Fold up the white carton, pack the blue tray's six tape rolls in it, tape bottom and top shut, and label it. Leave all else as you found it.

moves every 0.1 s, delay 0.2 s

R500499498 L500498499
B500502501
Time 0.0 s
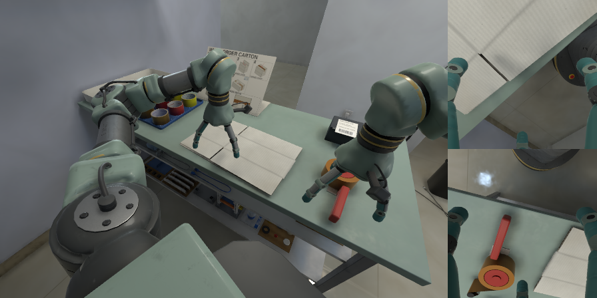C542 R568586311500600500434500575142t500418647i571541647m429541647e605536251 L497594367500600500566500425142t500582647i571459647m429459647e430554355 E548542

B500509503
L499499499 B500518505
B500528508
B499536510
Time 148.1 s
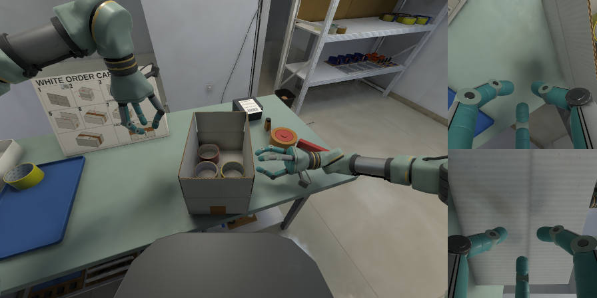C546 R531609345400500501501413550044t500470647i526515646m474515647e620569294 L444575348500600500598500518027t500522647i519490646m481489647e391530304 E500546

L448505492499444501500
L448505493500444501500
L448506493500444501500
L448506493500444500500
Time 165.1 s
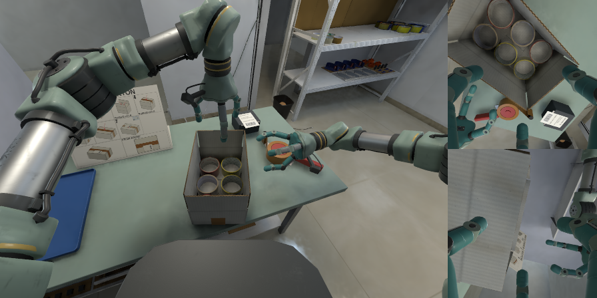C546 R534600344405517474478405521099t500442647i550529647m450529647e614558301 L497578353500600503406499534123t500569647i560465647m440465647e434536323 E500546

R507497508525472487500 L494506498500504502500
R509497511525472487500 L494506499500504502500
R510498514525472487500 L494506499501505502500
R510498516525472487500 L494506499501505502500
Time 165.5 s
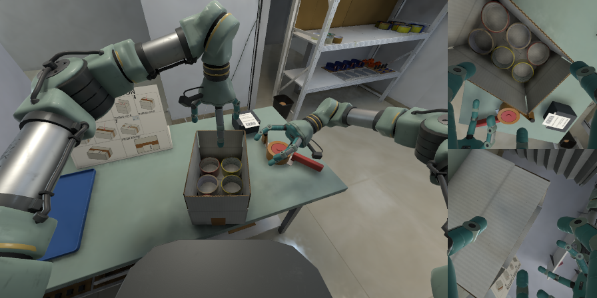C546 R536600346418536456464407490099t500442647i550529647m450529647e606554308 L495580353498600503408497538130t500574647i562464647m437463646e434537323 E500546

R511498518525473488500 L494506499501505502500
R512497521525473488500 L494506499501504502500
R514496524525472487500 L494506499501504502500
R514496527525472487500 L494506499501505502500
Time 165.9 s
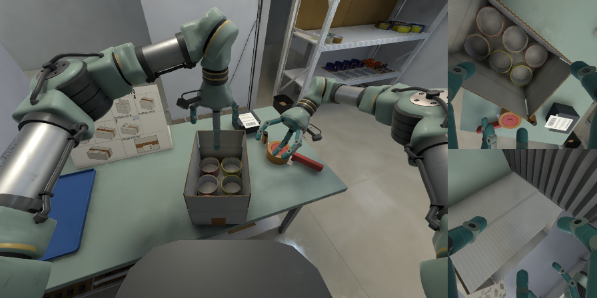C546 R541601352440560448461420454100t500442647i550529647m450529647e594546315 L494582354496600504410495543130t500574647i563464647m437463646e433537323 E500546

R514495529526472487500 L494506499500505502500
R514494531526472487500 L494506499500505502500
R514491534526472487500 L494506499500504502500
R513489537525472487500e464494506 L495506499501504502500
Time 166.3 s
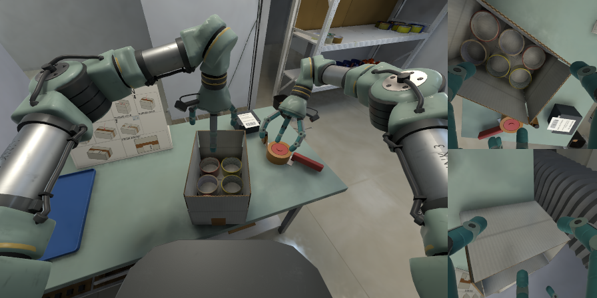C546 R548601363468583455472446420100t500442647i550529647m450529647e579539320 L492585354494600505413492548130t500574647i563464647m437463646e432538323 E500546

R513488539525473487500e469497506 L495506499501504502500
R511487541525473487500 L495507499501505502500
R510485543526473487500 L494506499501505502500
R508482544526472487500 L495506499501505502500
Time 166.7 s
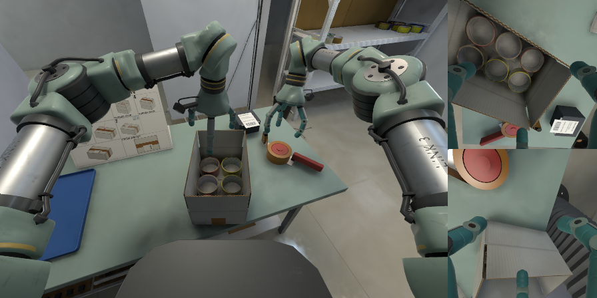C546 R552598374490595471491470405100t500442647i550529647m450529647e572536321 L491587354492599506415490552130t500574647i563464647m437463646e431538323 E500546

R507480545526472487500 L494506499501504501500
R505478546526472488500 L495506499501504502500
R504477547526473488500 L495506499501504502500
R502481537520479491500 L496505499500504502500
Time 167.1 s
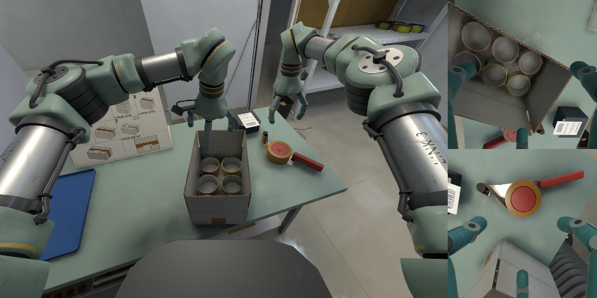C546 R556593392510599502523500403100t500442647i550529647m450529647e566531321 L489589354490599508418488556130t500574647i563464647m437463646e430540323 E500546

R501488521512487494500
L499500499500501500500
R500497500
R500498498501500500500
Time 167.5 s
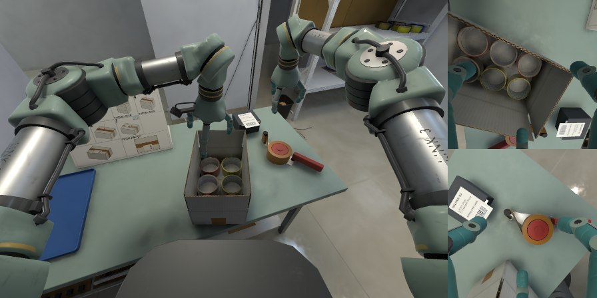C546 R557588403516596521541513410100t500442647i550529647m450529647e565530321 L488591354489599508421486559130t500574647i563464647m437463646e430540323 E500546

hold
L499499498
hold
R500499495
R500500494
R500499494
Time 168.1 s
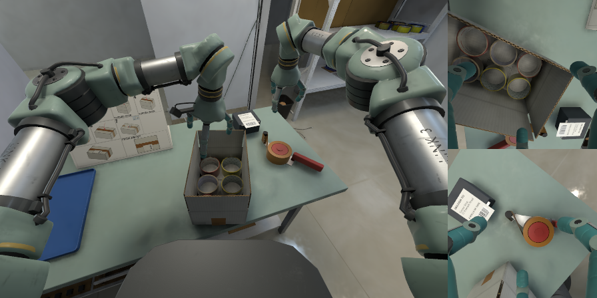C546 R557588403516596522541514410100t500442647i550529647m450529647e566529321 L488591354489599508420486559130t500574647i563464647m437463646e429540323 E500546

hold
hold
hold
hold
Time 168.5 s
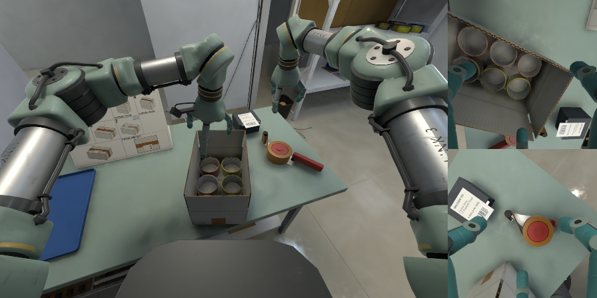C546 R557588403516596522541514410100t500442647i550529647m450529647e567529321 L488591354489599508420486559130t500574647i563464647m437463646e429540323 E500546

B498496506
B495488517
B492478532
B489469545
B487461556
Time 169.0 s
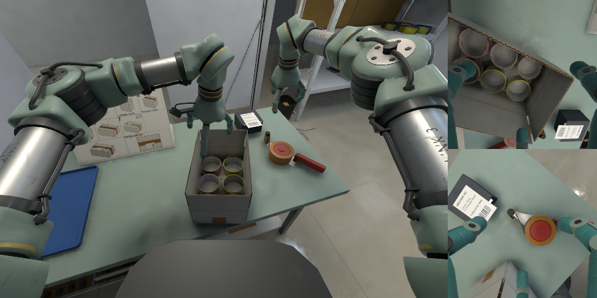C546 R558588402517596522541513410100t500442647i550529647m450529647e569528320 L488591354489599508420487559130t500574647i563464647m437463646e431540322 E500546

B485454565
B483449572
B482446577
B482445579
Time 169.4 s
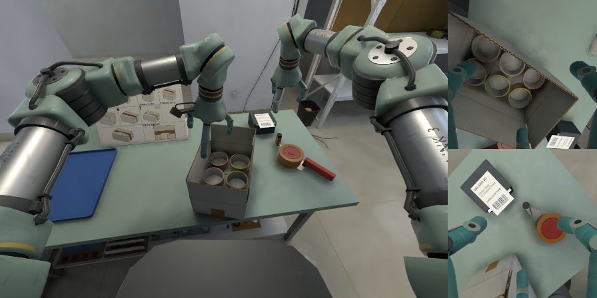C546 R558588403516596522541514410100t500442647i550529647m450529647e568528320 L488591354489599508420486559130t500574647i563464647m437463646e430540326 E500546

B483445579
B484448575
B485452568
B486458559
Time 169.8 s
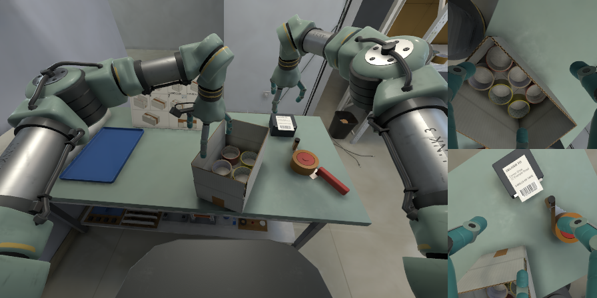C546 R557588403516596522541514410100t500442647i550529647m450529647e566529322 L488591355489599508420486559130t500574647i563464647m437463646e429540324 E500546

B488466549
L498499499 B491475537
B494485523
hold
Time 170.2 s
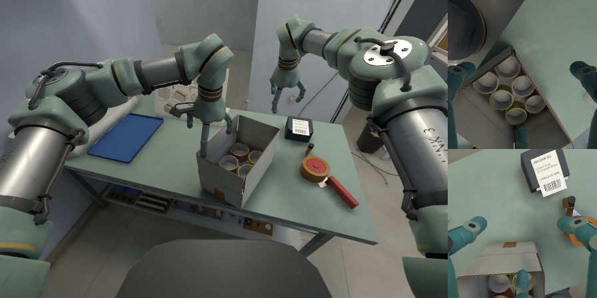C546 R557588403516596522541514410100t500442647i550529647m450529647e565529321 L487591355489599508420486559130t500574647i563464647m437463646e428540325 E500546

hold
hold
hold
hold
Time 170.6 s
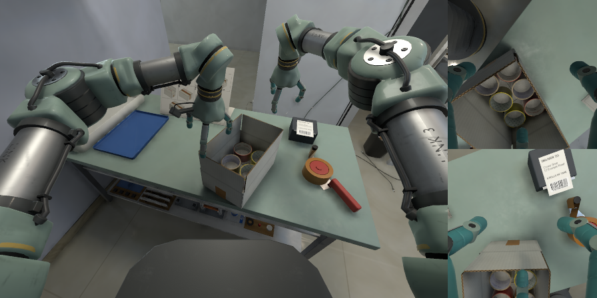C546 R557588403516596522541513410100t500442647i550529647m450529647e566529321 L487591354489599508420486559130t500574647i563464647m437463646e429540323 E500546

hold
hold
hold
hold
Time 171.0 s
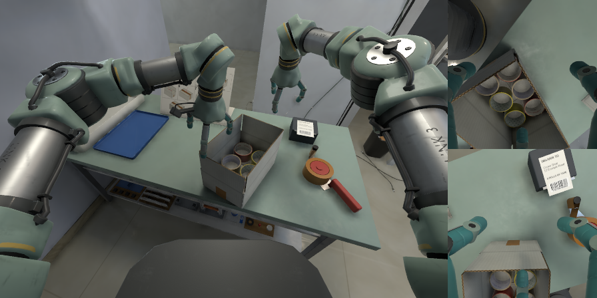C546 R557588403516596522541514410100t500442647i550529647m450529647e567528321 L488591354489599508420486559130t500574647i563464647m437463646e429540323 E500546

hold
hold
hold
R500502497 L500502499
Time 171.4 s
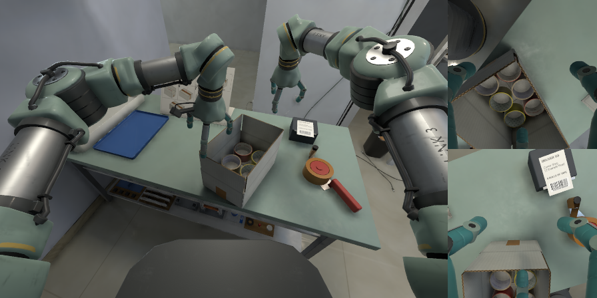C546 R557588403516596522541513410100t500442647i550529647m450529647e567529321 L488591354489599508420486559130t500574647i563464647m437463646e429540323 E500546

R500518497 L500517500
R500535496500501500500 L500533502500501500500
R496543491 L503541506
R490540485 L508536512
R484528476498500502500 L513524518
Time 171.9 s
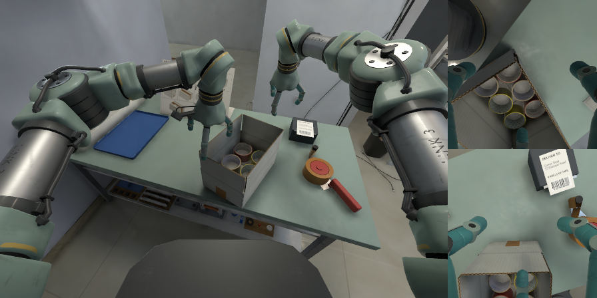C546 R557595403516596522541513410100t500442647i550529647m450529647e569533322 L488597355489599508421486559130t500574647i563463647m437463646e430546324 E500546

R479519469496500504500 L517513521
R477516466494500505500 L518507523
R477520467493500505500 L518507522
R479526471492500505500m496503500 L517510522i498500500
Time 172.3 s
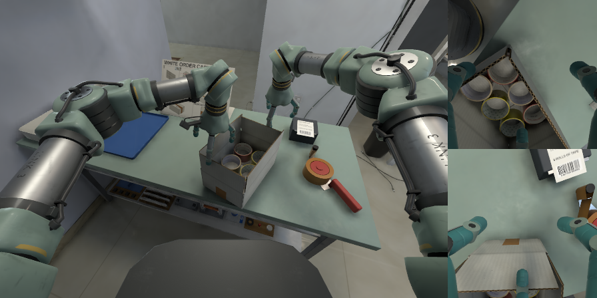C546 R553603397515597520540513409098t500442647i550529647m452528647e573533320 L491605360489599508421486560131t500574647i563463647m437463646e434549324 E500546

R482531475492500506500m494504499 L516514521
R485535479492500506500m493504499 L515518520i493499501
R488537483493500506500m491504499 L514522519t500499500i491500502
R491534487494500504500m490505499 L513526517i490499503
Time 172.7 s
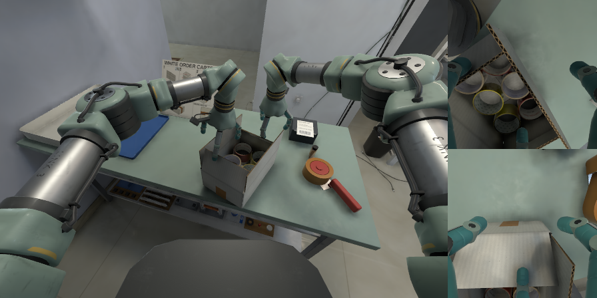C546 R546611388509599512540508408096t500442647i550529647m455527647e575536321 L497608367489599507421487560134t500574647i569464645m437463646e444551325 E500546

R494527492496500503500m489505500 L511531515i490499503
R497516495m490505500 L509531511i491499502
R499508497499500501500 L506529507i492499502
L503520503i492499502
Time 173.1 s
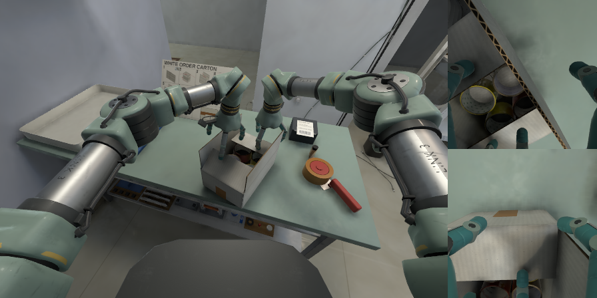C546 R543622383504600505539503408100t500442647i550529647m450529646e575543322 L501616373489599507421487560131t500573647i565464646m437463646e453555325 E500546

Rm498501500 L501511501
Rm499500500
Rm501500500
Rm502499500
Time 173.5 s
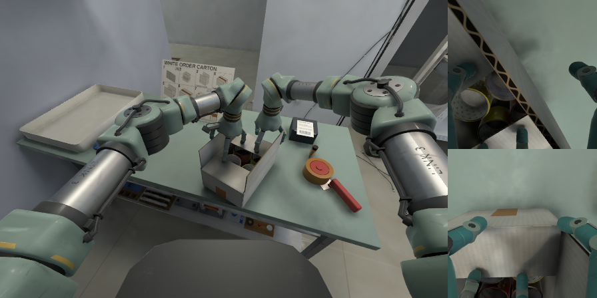C546 R543624383503600504539502408103t500442647i550529647m445531646e575544322 L503623375489599507421487560129t500573647i561462647m437463646e457560324 E500546

Rm503499500 Li496501500
R504489499501503500500m504498500 Li497502500
R513470498500509501500
R520451490499517503500m504498501 Li498502501
R520439476499525506500 Li499502501
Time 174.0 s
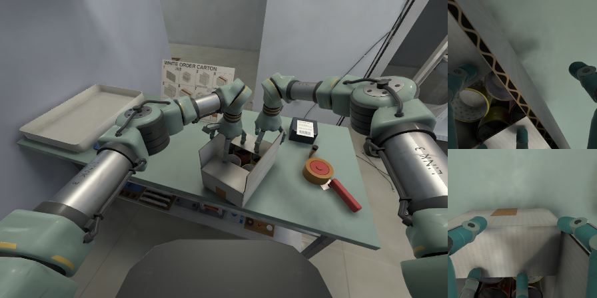C546 R543623383503600504538502407102t500442647i550529647m447530646e576543321 L503624375489599508421487560128t500573647i560462647m437463646e457560324 E500546

R513437460498530507500 L499500498
R503440448498531507500 Li500502501
R496450439498527505500 Li500502500m499500500
R493464431499521504500
